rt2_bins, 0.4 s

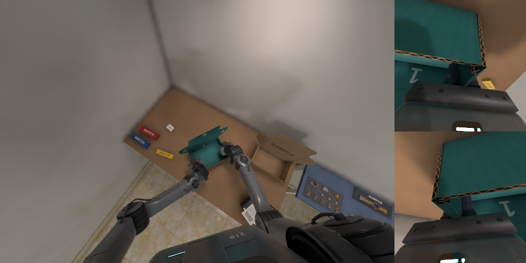R 418 -244 23, 44 10 -89, -24 97 -1, 14. L 358 -23 26, 45 11 -89, -25 97 0, 16. Base. Camera 215 -14 970, 35 -9 -93, -24 -97 0

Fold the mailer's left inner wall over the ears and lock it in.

0 128 128 128 128 128 128 221 128 127 120 128 129 127 169 128 128 128
